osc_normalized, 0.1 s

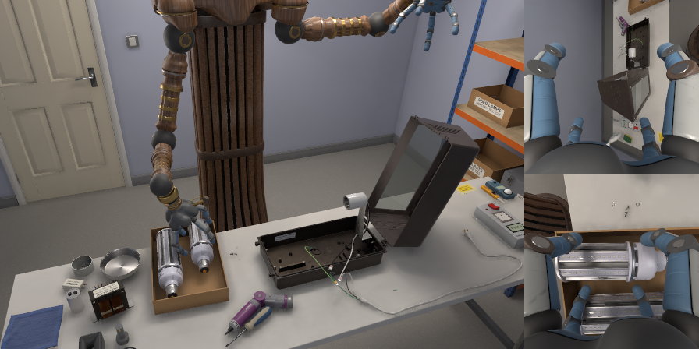R 577 -310 92, 4 37 -93, 63 -73 -26, 141, tips 0 -81 179, 80 0 179, 0 80 179, -80 0 179. L 523 597 807, 51 -51 -69, -78 -61 -13, 195, tips 0 110 179, 110 0 179, 0 -110 179, -110 0 179. Camera 1811 -452 1197, -79 26 -55, 31 95 1

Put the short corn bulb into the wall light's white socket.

[0.003, 0.017, -0.046, 0.000, 0.000, 0.000, -0.45, 0.000, 0.000, 0.000, 0.000, 0.000, 0.000, 0.000, 0.000, 0.000, 0.000, 0.000, 0.000, 0.000, 0.000, 0.000, 0.000, 0.000, 0.000, -1.00, 0.000, 0.000, 0.000, 0.000, 0.000, 0.000, 0.000, 0.000, 0.000, 0.000, 0.000, 0.000]
